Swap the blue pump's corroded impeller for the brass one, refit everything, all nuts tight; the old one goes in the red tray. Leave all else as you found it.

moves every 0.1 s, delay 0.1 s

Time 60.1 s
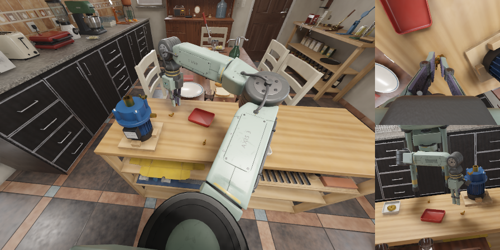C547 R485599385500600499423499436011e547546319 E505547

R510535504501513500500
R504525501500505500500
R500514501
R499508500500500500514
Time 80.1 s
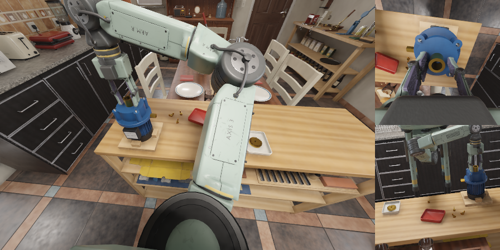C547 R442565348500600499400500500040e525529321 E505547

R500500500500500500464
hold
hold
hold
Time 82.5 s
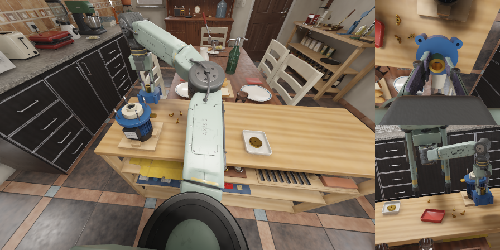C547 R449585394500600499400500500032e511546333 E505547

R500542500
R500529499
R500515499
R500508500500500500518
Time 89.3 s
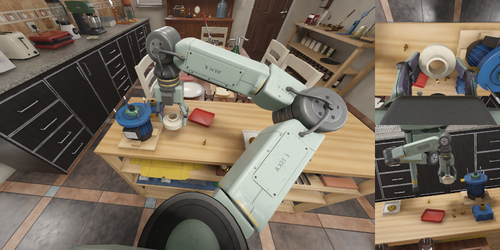C547 R486586337500600500401500511076e567546298 E505547

R520554495
R514548496
R508538498
R503527499
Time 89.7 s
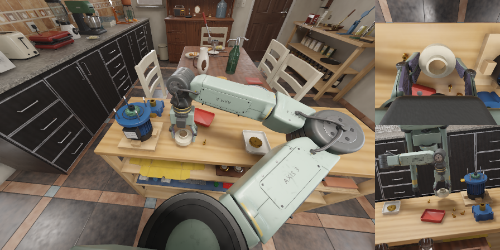C547 R494607335500600499401500511076e574556294 E505547

R501516500
R500507500500500500516
hold
R500501500
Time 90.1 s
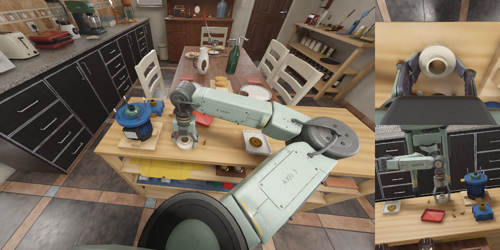C547 R494613335500600499401500511080e574558294 E505547

R500500500
hold
hold
hold
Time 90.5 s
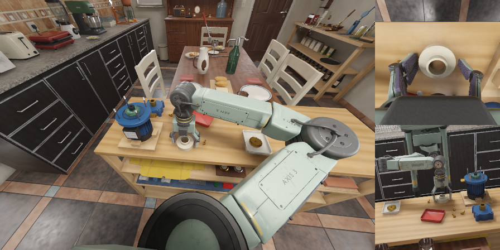C547 R494613335500600500401500511092e574558294 E505547

hold
R500489500
R500477500
R500467500500501500500
R498462501500503500492
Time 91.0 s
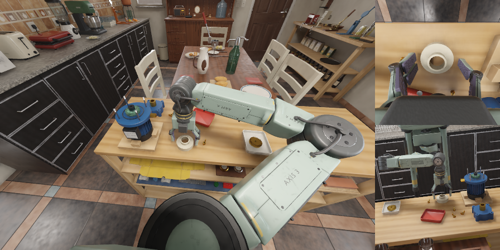C547 R494607335500600500401500511092e574556293 E505547

R491457503500509500500e489475505
R484451504500516500484e483469509
R478448505500522500500
R475448506500525500487
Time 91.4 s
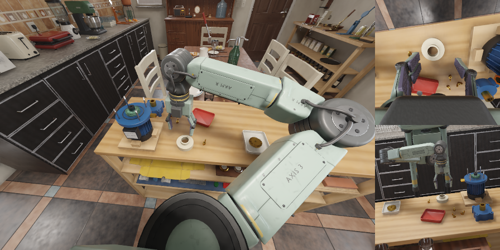C547 R489585336500600500405500532075e568541296 E505547

R472449507500526500500e470464511
R469449508500527500483e468475519
R463458509500527500500e464485528
R456468511500528500484e458486530
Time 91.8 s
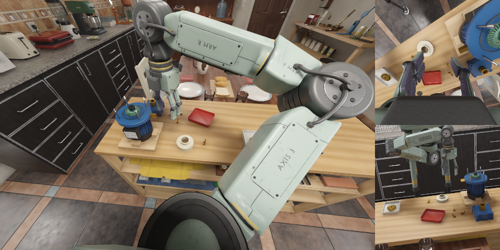C547 R478566339500600500421500562058e558531300 E505547

R448482513500528500500e453493533
R444493514500528500487e451496532
R448502513500524500500e454503530
R453504512501522500492e459502523
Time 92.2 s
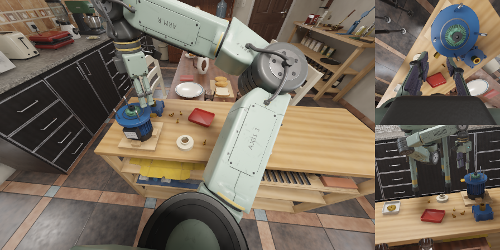C547 R454560345500600499455501589037e534527316 E505547

R465506509501517500500
R476505506501511501500
R488503503501505501500
hold
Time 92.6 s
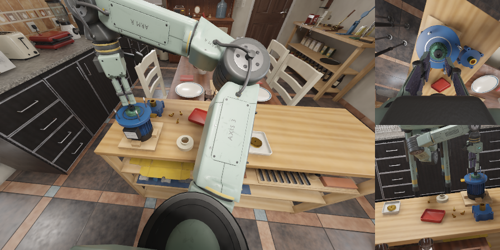C547 R443562348500600500471500596034e525527320 E505547

R500501501
hold
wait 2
R500508500
R500516500499500500500
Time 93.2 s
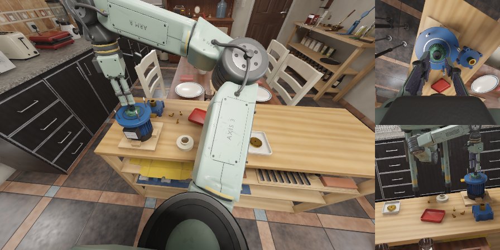C547 R442562348500600500471500596034e525527320 E505547

R500520500
R500517500
R500513500
R500508500
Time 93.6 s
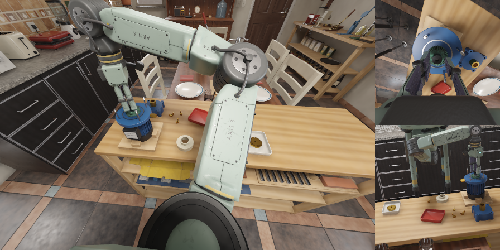C547 R442570348500600499471500596034e526530321 E505547

hold
hold
R500500500500500500466
hold
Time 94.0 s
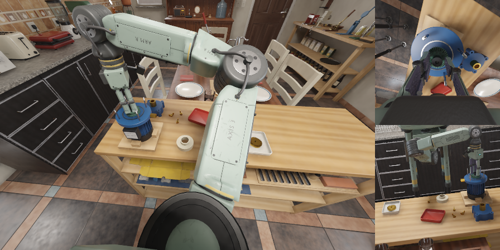C547 R443571348500600500471500596034e526530322 E505547

hold
hold
hold
hold
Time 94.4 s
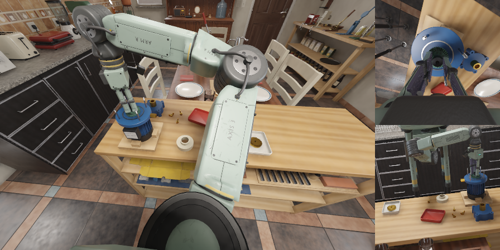C547 R443571348500600499471501596023e526530322 E505547

hold
hold
hold
hold
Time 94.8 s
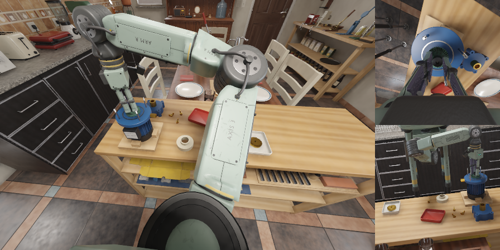C547 R443571348500600499471501596022e526530322 E505547

R500500500500476500500
R500500500500451500500
R500500500500440501500e497525514
R500500500500439501500
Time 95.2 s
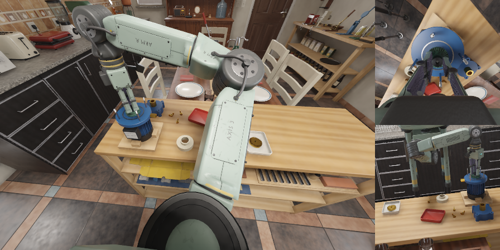C547 R443571348500600499432501574022e526536325 E505547

R500500500500439501500
R500500500500439501500e498508504
R500500500500440500500e500500500
R500500500500439501500e499499500
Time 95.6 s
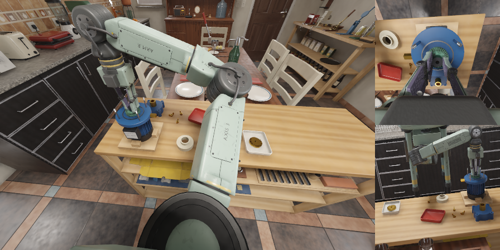C547 R443571348501600500400501494022e525540328 E505547

R500500500500439501500e501496498
R500500500500439500500
R500500500500440500500e501501500
R500500500499439500500e501501500
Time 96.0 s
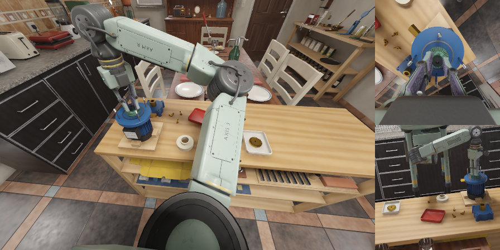C547 R443571348501600500443501418022e525540328 E505547

R500500500499440500500e502497498
R501500500499439500500
R501500500499440500500e501501500
R501500500499440500500e501499499
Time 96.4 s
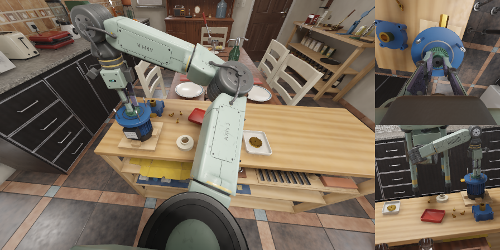C547 R443571348500600501527501404022e525541328 E505547

R500500500499440500500e501498499
R501500500499438500500e500502501
R501500500500439500500e500502501
R501500500500438500500e500498499
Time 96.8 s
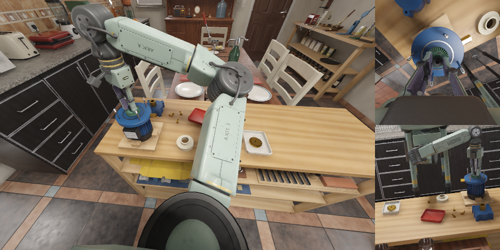C547 R443571348500600501591500460022e525541328 E505547

R500500500500439500500e500499500
R500500501500439500500e500500500
R500500501500438500500e499502501
R500500501500442500500
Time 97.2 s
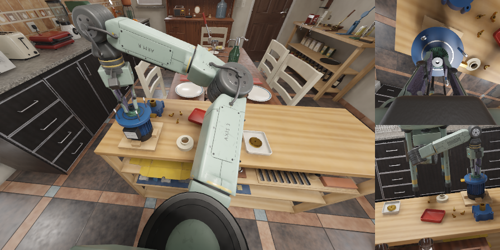C547 R443571348500600500589500545022e525541328 E505547

R500500501500463500500
R500500501500487500500
hold
hold
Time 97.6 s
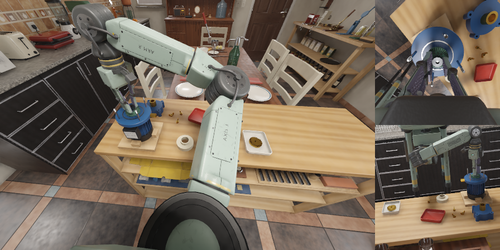C547 R443570348500600500561500579022e524543329 E505547

R500500501500501500511
hold
hold
hold
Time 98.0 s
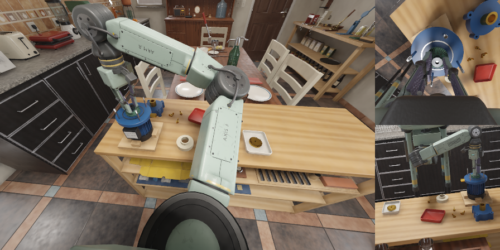C547 R443570348500600500561500579032e524543329 E505547

R500500499500504500500
R500500499500525500500
R500500500500547500500
R500499500500558500500
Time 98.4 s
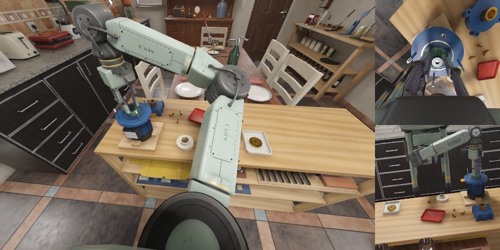C547 R443571348500600500572500569034e525542328 E505547

R501500500500560500500
R501500500500560500500e504476486
R500500500500560500500e502486492
R500499500500562500500e500496498
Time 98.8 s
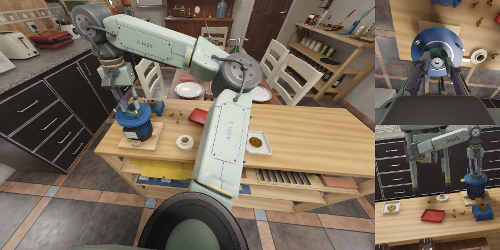C547 R443570348500600501598500479034e526532323 E505547

R500500500500561500500e500500500
R500500500500562500500e500502501
R500500499500560500500e501498499
R500500500500561500500e500500500
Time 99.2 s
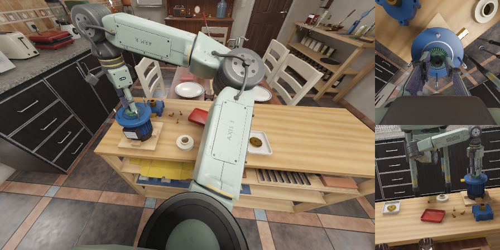C547 R443570348500600500546500411034e526532323 E505547

R500500500500561500500e500498499
R499500500500561500500e500500500
R500500500501561500500e499503502
R500500500501561500500e500501500
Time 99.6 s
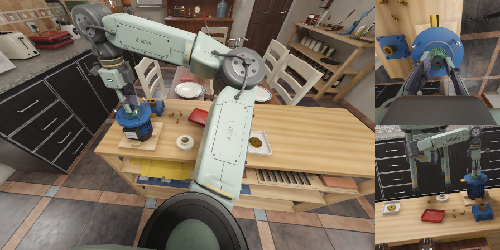C547 R443571348500600500460500409034e526532323 E505547

R500500500500561500500e500500500
R500500500500561500500e499499500
R499500500500560500500e499499500
R500500500500561500500e499502501
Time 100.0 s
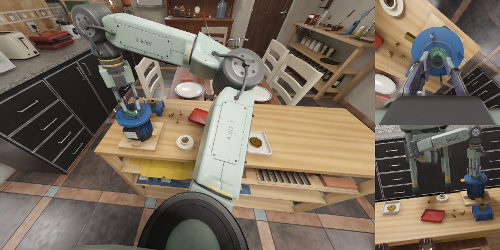C547 R443571348500600500403500474034e526532323 E505547

R500500500500561500500e500500500
R500500501500561500500e500500500
R500500500500562500500e500500500
R500500500500561500500e500498499
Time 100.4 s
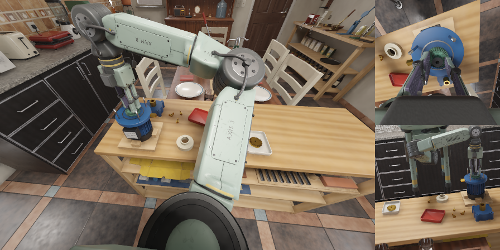C547 R443570348500600500413500549034e526532323 E505547

R500500500500558500467
R500500500500537500500
hold
hold
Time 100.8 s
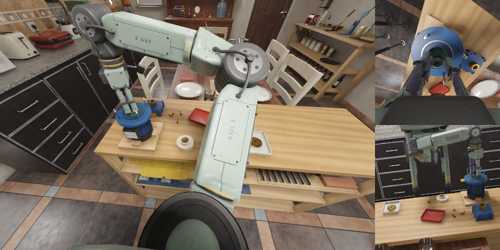C547 R443571348500600500472500596026e527528321 E505547

hold
hold
hold
hold
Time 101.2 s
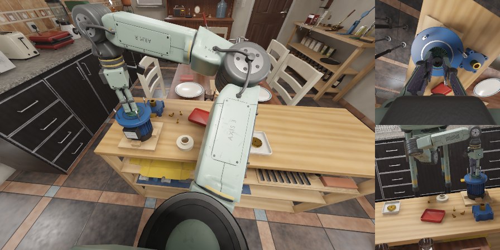C547 R443571348500600500472500596022e527528321 E505547

R500500500500496500500
R500500500500476500500
R500500500500453500500e498521513
R500500500500441500500
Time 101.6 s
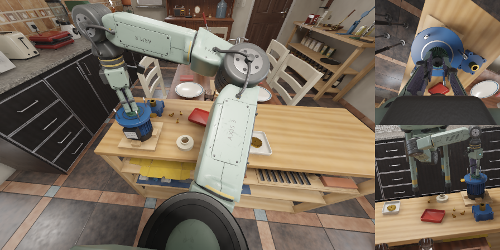C547 R443571348500600500459500591022e527530321 E505547

R500500500500440500500
R500500500500439500500
R500500500500439500500e497509505
R500500500500440500500
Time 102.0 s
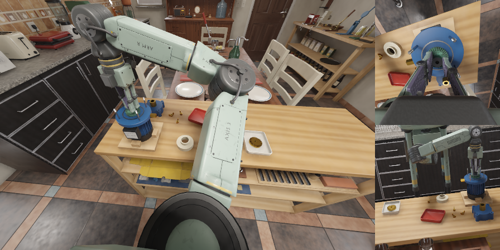C547 R443571348500600500401500516022e525540327 E505547

R500500500500439500500e500501500
R501500500500440500500e500500500
R501500500500439500500e501497499
R501500500500438500500e501497499
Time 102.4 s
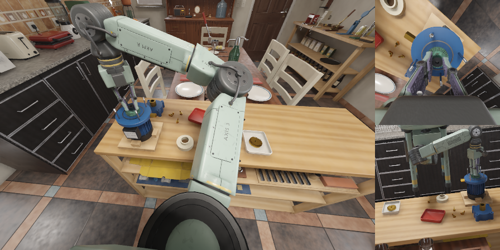C547 R443570348500600500425500434022e525540328 E505547

R501500500500438500500e500498499
R501500500499439500500e500501500
R501500500499440500500e500502501
R500500500500440500500e501498499
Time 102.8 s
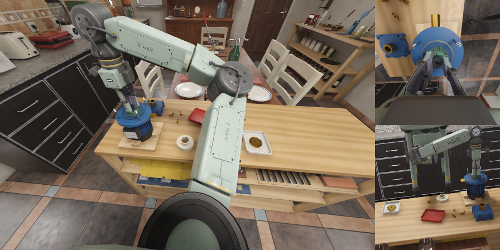C547 R443570348500600500505500400022e525540327 E505547

R500500500500440500500e499502501
R500500501500439500500e500500500
R500500501500439500500e500502501
R500500501500439500500e501498499
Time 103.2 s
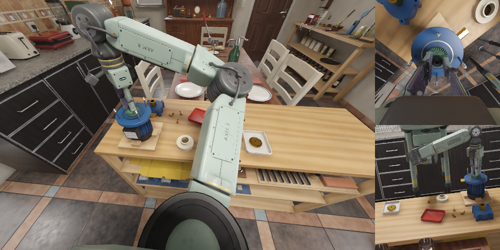C547 R443570348500600501581501441022e525541328 E505547

R500500501500440500500e499502501
R500500501500439500500e500499499
R500500501500439500500e500500500
R500500500500440500500e500498499
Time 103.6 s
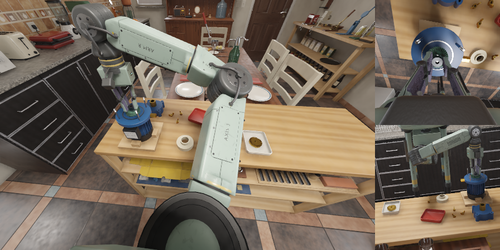C547 R443570348500600500597500525022e525540327 E505547

R500500500500442500500
R500500500500463500500
hold
hold
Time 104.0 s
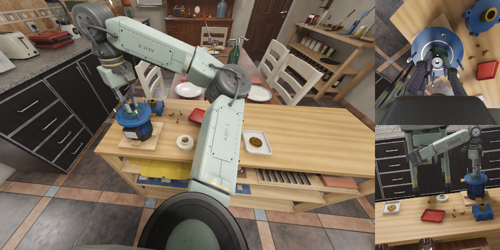C547 R443570348499600500561500579022e525543328 E505547

R500500500500500500500
R500500500500500500511
hold
hold
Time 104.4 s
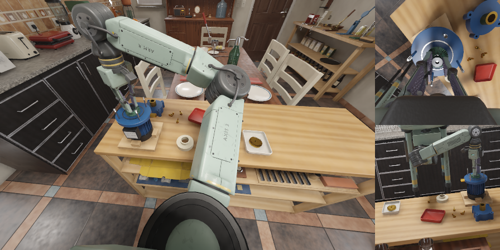C547 R443570348499600500561500579027e524543329 E505547

hold
R500500500500504500500
R500500500500524500500
R500500500500547500500e504481491
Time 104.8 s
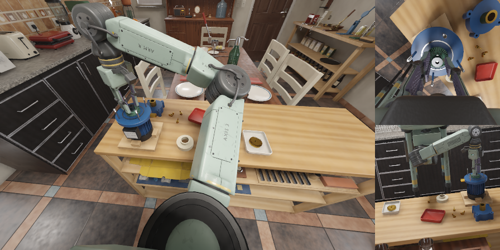C547 R443570348500600500571500570033e525541328 E505547

R500499500500559500500
R501499500500561500500
R500500500500561500500e503484490
R500500500500560500500e501490494
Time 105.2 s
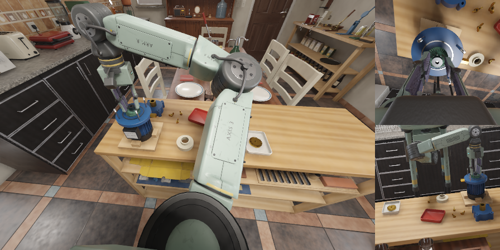C547 R443570348500600501599500490033e526533323 E505547

R500500500500560500500e500498499
R500500500500562500500e501498499
R500500500500560500500e500500500
R500500500500560500500e500503502
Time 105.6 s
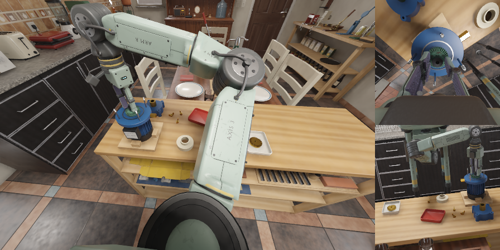C547 R443570348500600500554500416033e526531323 E505547

R500500500500560500500e500501500
R500500500500560500500e500501500
R500500499500561500500e500498499
R500500500500560500500e500499500
